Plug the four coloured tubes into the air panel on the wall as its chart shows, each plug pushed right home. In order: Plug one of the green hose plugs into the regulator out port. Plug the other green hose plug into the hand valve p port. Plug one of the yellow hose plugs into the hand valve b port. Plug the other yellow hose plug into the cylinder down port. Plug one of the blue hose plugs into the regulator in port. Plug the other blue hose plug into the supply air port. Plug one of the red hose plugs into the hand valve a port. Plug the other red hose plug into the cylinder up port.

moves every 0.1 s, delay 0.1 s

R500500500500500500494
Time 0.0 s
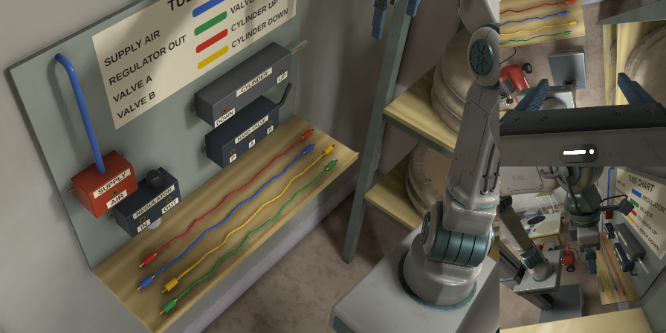C548 R576679511500600500573500568110e598634426

R495504495500498500500
R486510486501494501494
R477517476502490501500
R471521469502488502494
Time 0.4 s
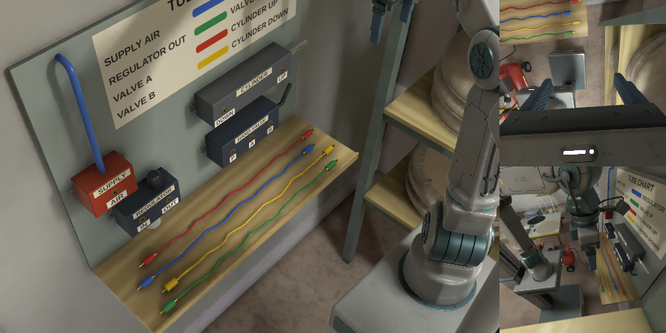C548 R571683506499600501568500574098e596633421

R468524466501487502500
R467525465501487503494
R466526465502486503500
R466525465502486503494
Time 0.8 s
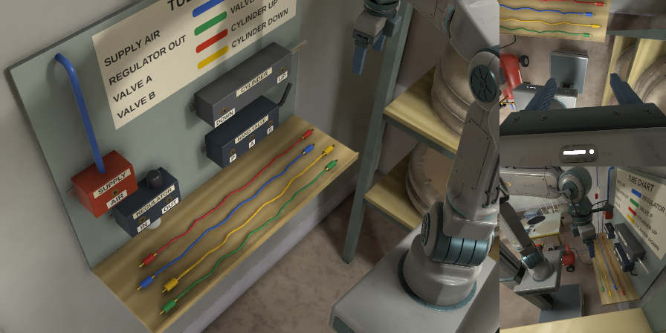C548 R557693492495600503553500585086e593632408

R466525465501486502500
R467525465501486502494
R467525466501486503500
R467525466500487503494
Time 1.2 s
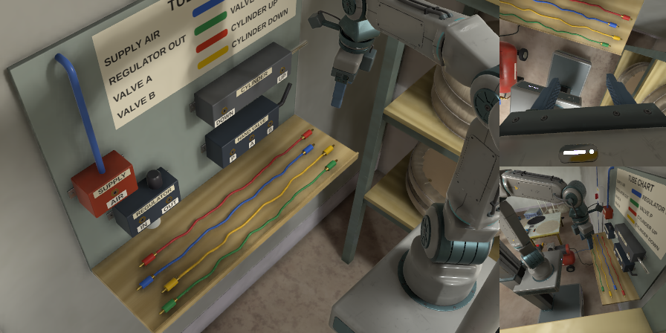C548 R543704477491600504534499594074e592632400

R470523469500488503500e498501489
R474520473500489502500
R483513481500493502500
R492506492500497501500
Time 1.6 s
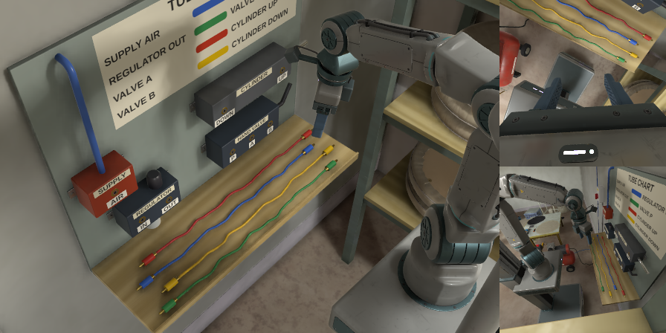C548 R533712466488599502520500598068e592633397

hold
hold
hold
B500500497
B500500488
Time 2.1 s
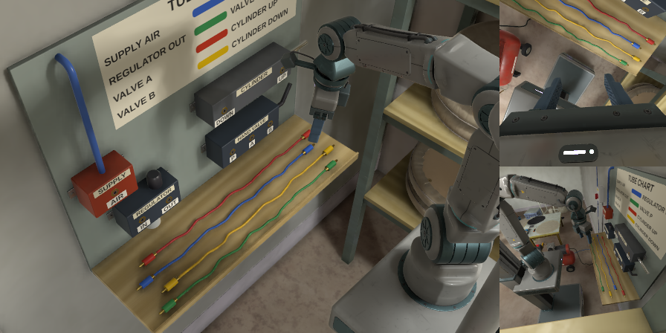C548 R532712466488599503520500598068e592633397

B500500474
B500500459
R501500501 B500500447
B500500438
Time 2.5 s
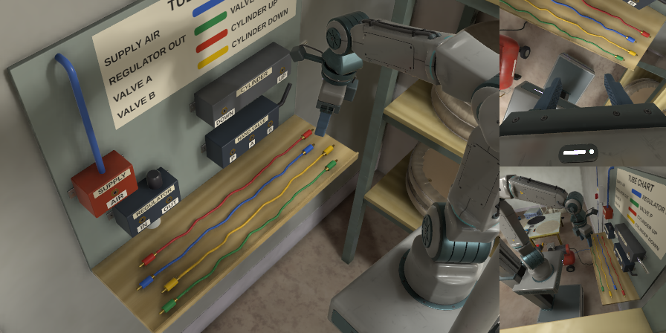C548 R540712473488599504530500596068e592633399

B500500431
B500500425
B500500420
R501500500 B500500417
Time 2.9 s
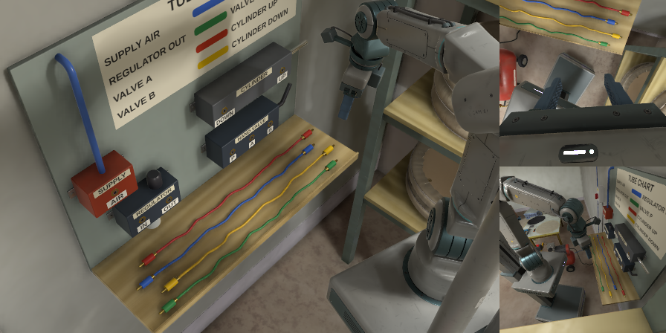C548 R557712486489599506549500587068e592633402

B500500417
B500500420
B500500425
B500500432
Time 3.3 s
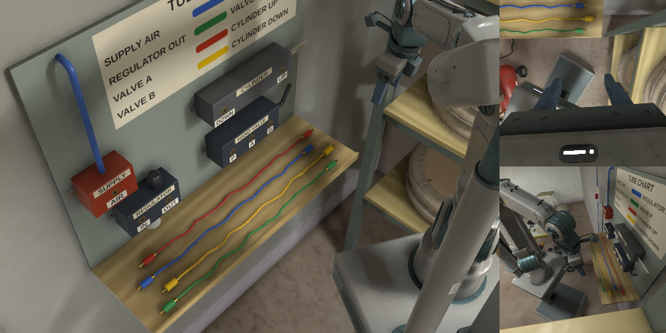C548 R579712495491599508567500574068e594633405

B500500441
B500500451
R499499500 B500500463
B500500476
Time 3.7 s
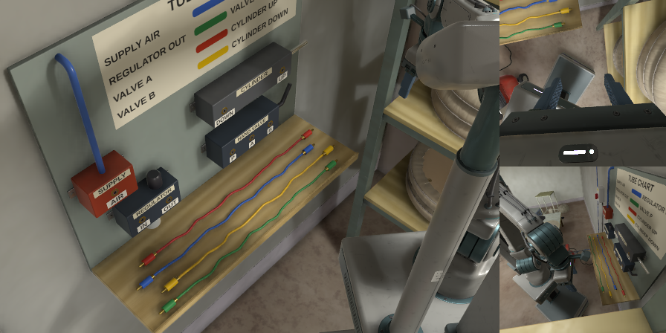C548 R593712498492599510577500563068e595633407

R499500500 B499500490
B492500498
B477500501
R500499498 B462500501
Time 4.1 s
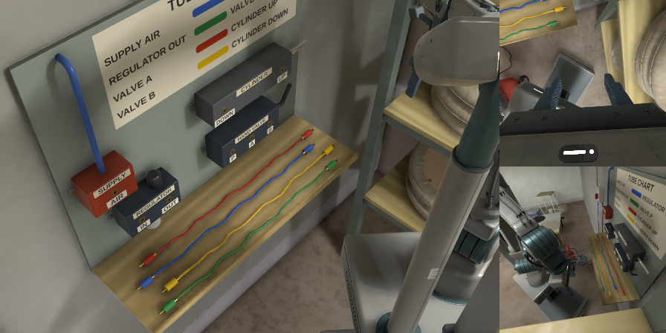C548 R595712496492599509578500562068e596633404

B455500500
B459500500
B472500499
B489500501
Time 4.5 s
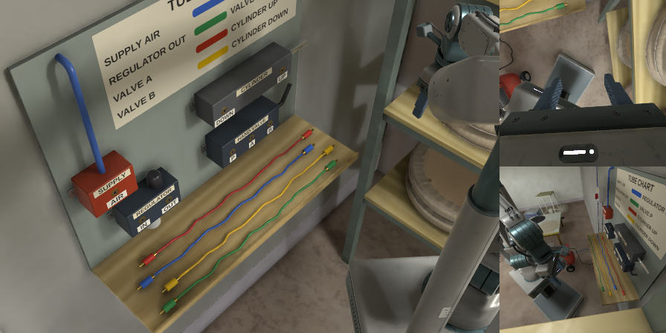C548 R596712478492599510578500562068e596633388

B499500507
B502500518
B501500531
R499499498 B500500543
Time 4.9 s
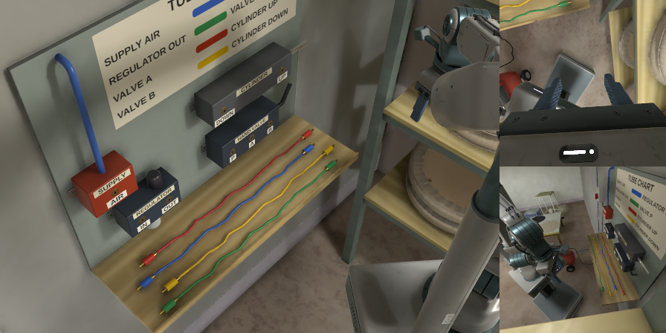C548 R592712478492599509576500565068e596633387

B500500552
R499500500500499500500 B500500560
B500500568
B500500574
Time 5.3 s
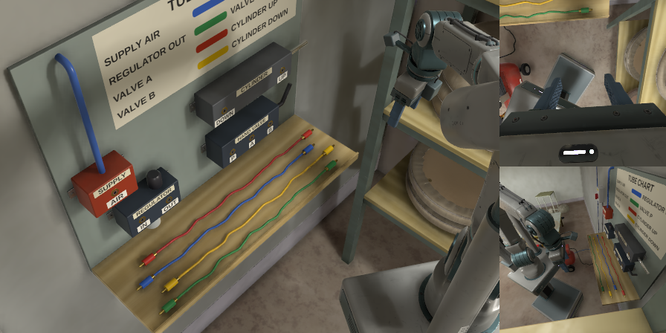C548 R575712474490599508564500577068e594633385

B500500579
B500500583
R500500500 B500500586
B500500586
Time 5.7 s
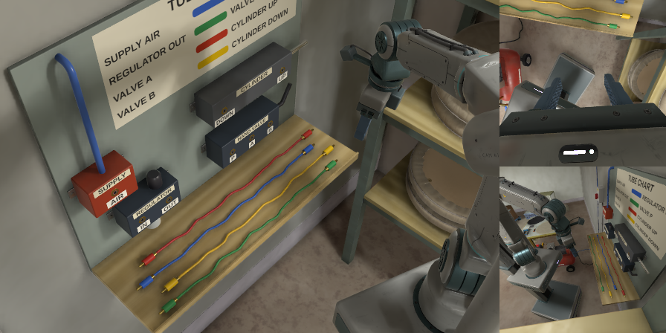C548 R554712464489599505544500590068e593633381

B500500585
R500500500 B500500582
B500500578
B500500572
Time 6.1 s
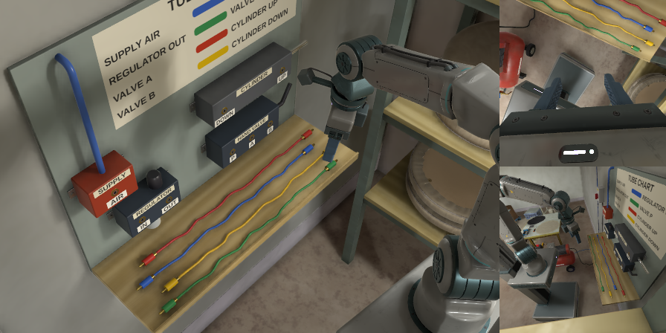C548 R535712448488599503522500598068e592633378

B500500565
B500500556
B500500546
B500500536
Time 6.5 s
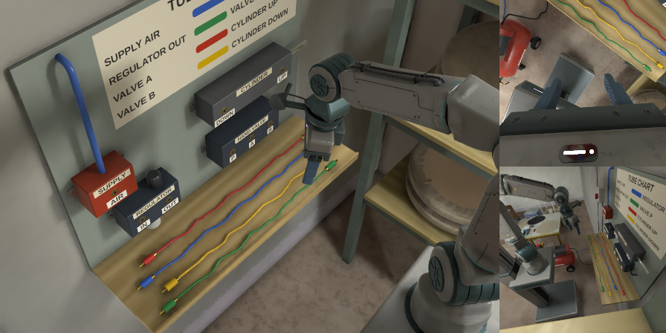C548 R524712435488599501506500600068e593633375

R501500501 B500500526
B500500515
R501500501500501500500
hold
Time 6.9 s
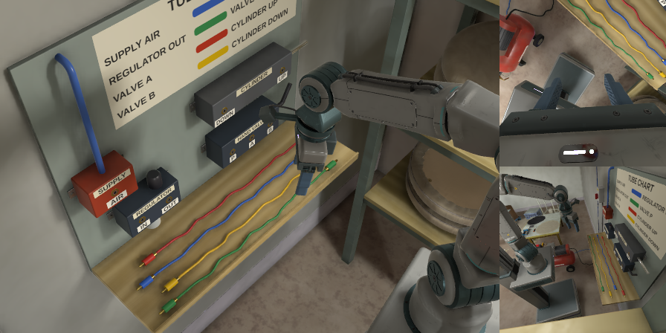C548 R522712431487599500501500600068e593633374

hold
hold
R490510496500497501494 B500500500
R479520493500493502489
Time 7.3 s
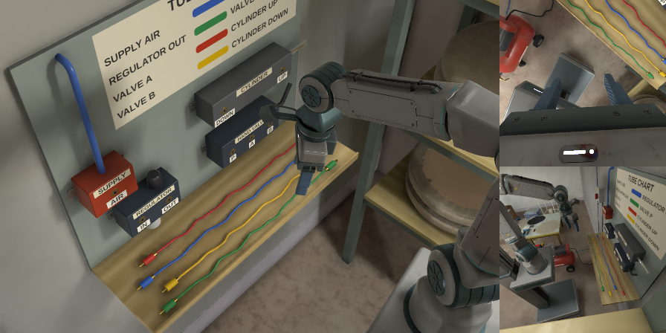C548 R521713431487599500500500600066e593632375

R469530489500490502500
R465534488500488503495
R463537486500487503500
R462537486499487504494
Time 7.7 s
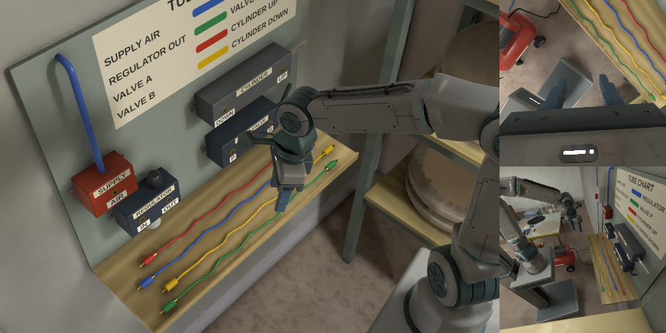C548 R507727426484599498484500599052e588632391

R461537486499487504500
R461537486499487504495
R461537485499487503500
R461538485499488503495
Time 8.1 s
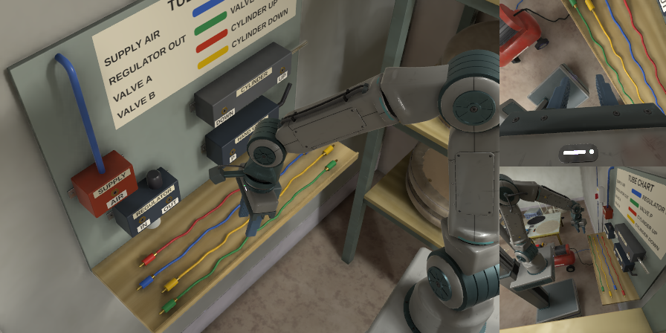C548 R491742420480598493466500594041e576638412

R462538486499488503500
R462537486499487504494
R462537487499487504500
R462537486499487503495
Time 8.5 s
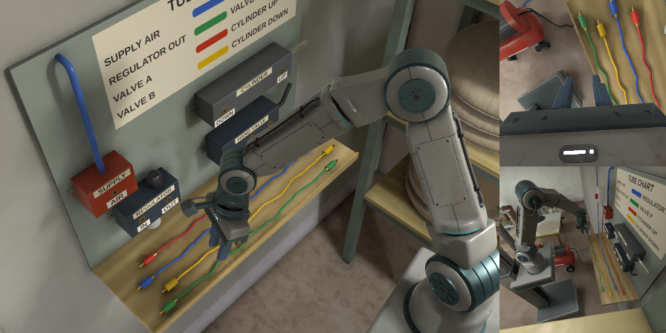C548 R475757414478597487450500587030e560648425

R462537486498487503500
R462537486498488503500
R464536487498488503500
R466533487499489503500
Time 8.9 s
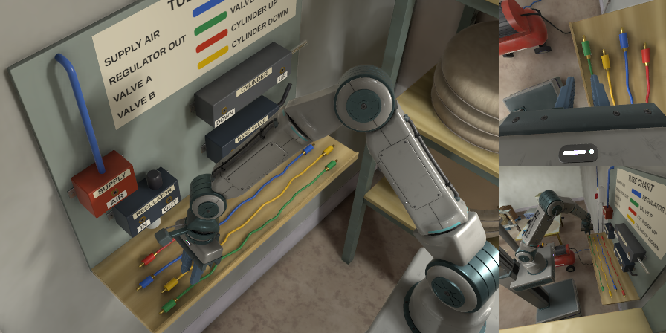C548 R460773408478595480436501576025e543663432

R472527490499491502500
R479520493499493502500
R488511496
hold
